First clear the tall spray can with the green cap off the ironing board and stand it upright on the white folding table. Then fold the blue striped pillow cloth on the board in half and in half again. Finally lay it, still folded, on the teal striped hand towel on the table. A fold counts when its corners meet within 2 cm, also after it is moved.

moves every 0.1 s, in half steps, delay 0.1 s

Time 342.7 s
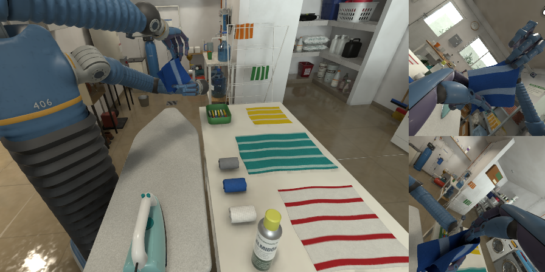C534 R464548458516591537536459584001t518532644i523549642m506548641r490580637e377491320 L458575454419477446442514580008t517479645i516449642m506464578r491468569e401619583

L491494494e494530484
L491494496e495522488
L491494496
L491494496
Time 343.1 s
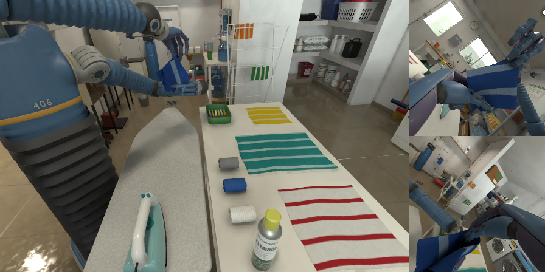C534 R464548458516591537536459584001t518532644i523549642m506548641r490580637e377491320 L457574453419477446442514580008t517479645i516449642m506464578r491468569e400623581

L491492494
L491494496
hold
L496496499
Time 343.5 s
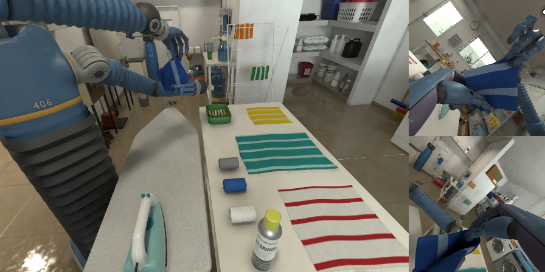C534 R464548458516591537536459584001t518532644i523549642m506548641r490580637e377491320 L456574452419477446442514580008t517479645i516449642m506464578r491468569e400623581

hold
hold
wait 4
L501498504
L506500508
